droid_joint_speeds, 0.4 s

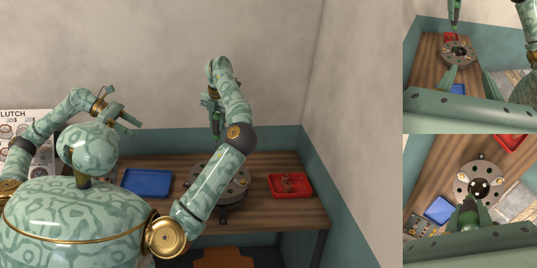R joints 153 30 -119 66 -101 129 5, 588 -258 290, 1 -1 -100, -36 -93 1, 29. L joints 96 35 -46 108 -90 78 142, 494 9 286, 0 -91 -42, -100 0 0, 52. Torso joints 169. Base. Camera -515 -482 991, 81 21 -55, 26 -97 2

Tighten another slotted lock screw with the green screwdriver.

[0.16, 0.13, -0.01, 0.30, 0.12, -0.04, -1.81, 1.00, 0.00, 0.00, 0.00, 0.00, 0.00, 0.00, 0.00, 0.52, 0.000, 0.000, 0.000, 0.000]
